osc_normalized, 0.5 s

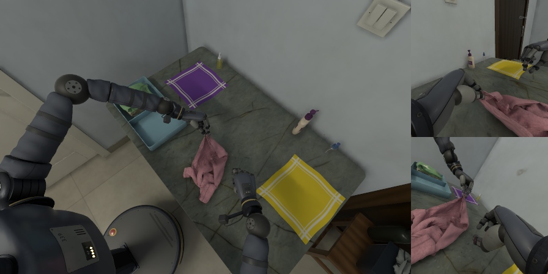R 619 -130 130, 20 44 -88, 54 70 47, 6, tips 15 32 123, 16 62 124, 6 44 73, -10 40 65, -22 40 59. L 662 93 132, 0 -64 -77, -85 40 -34, 0, tips 15 -44 125, 16 -57 127, 6 -45 64, -10 -43 56, -22 -42 51. Base. Camera 422 -203 876, 27 34 -90, 76 -65 -2

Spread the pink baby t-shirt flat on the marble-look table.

[0.018, 0.311, -0.145, 0.040, -0.100, 0.188, 0.70, -0.006, -0.063, 0.020, -0.012, 0.065, 0.020, 0.000, 0.001, 0.020, -0.001, -0.006, 0.015, -0.001, -0.003, 0.014, 0.000, 0.000, 0.000, 0.000, 0.000, 0.000, 1.00, 0.000, 0.000, 0.000, 0.000, 0.000, 0.000, 0.000, 0.000, 0.000, 0.000, 0.000, 0.000, 0.000, 0.000, 0.000, 0.000, 0.000, 0.000]
